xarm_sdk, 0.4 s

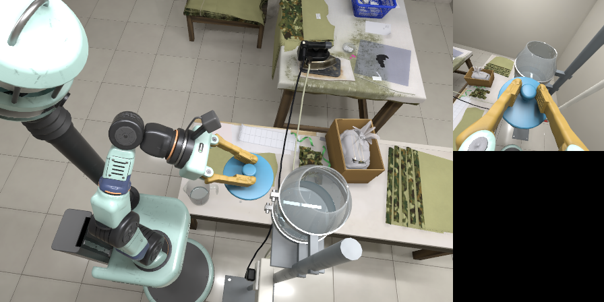R 300 122 988, 90 0 -44, 0 -100 0, 26. Camera 284 -98 1486, -5 45 -89, 99 13 1
arm.set_servo_cartesian([300.0, 121.6, 987.7, -179.6, -63.8, -0.4])
arm.set_gripper_position(221)

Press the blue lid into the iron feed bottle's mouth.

arm.set_servo_cartesian([299.5, 121.9, 1025.5, -179.5, -63.9, -0.4])
arm.set_gripper_position(5)
